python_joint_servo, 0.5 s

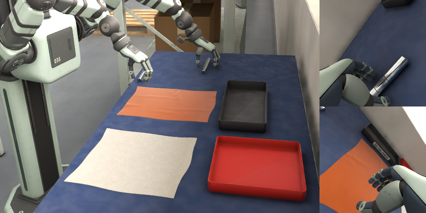R joints 137 8 66 112 64 0 10, 467 0 79, 1 0 -100, 100 6 1, 42, tips 13 12 104, 18 67 105, 3 67 105, -10 67 102. L joints 130 -10 -45 97 -37 0 16, 574 357 16, -1 0 -100, -97 -24 1, 48, tips 13 -9 104, 18 -70 105, 4 -70 105, -10 -70 102. Torso joints 571. Base. Camera 1166 -1152 606, -43 79 -43, 89 46 -4
right.servo_j([2.399, 0.137, 1.160, 1.962, 1.111, -0.007, 0.172])
right.gripper.move(0.042)
right.move_thumb(0.013, 0.012, 0.104)
right.move_index(0.018, 0.067, 0.105)
right.move_middle(0.003, 0.067, 0.105)
right.move_ring(-0.010, 0.067, 0.102)
left.servo_j([2.267, -0.174, -0.779, 1.691, -0.649, 0.005, 0.283])
left.gripper.move(0.048)
left.move_thumb(0.013, -0.009, 0.104)
left.move_index(0.018, -0.070, 0.105)
left.move_middle(0.004, -0.070, 0.105)
left.move_ring(-0.010, -0.070, 0.102)
torso.move(0.571)
base.move(0.000, 0.000, 0.000)

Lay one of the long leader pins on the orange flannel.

right.move_thumb(0.013, 0.013, 0.105)
right.move_index(0.018, 0.067, 0.106)
left.servo_j([2.261, -0.171, -0.777, 1.691, -0.646, 0.012, 0.282])
left.move_index(0.018, -0.069, 0.105)
left.move_middle(0.003, -0.069, 0.105)
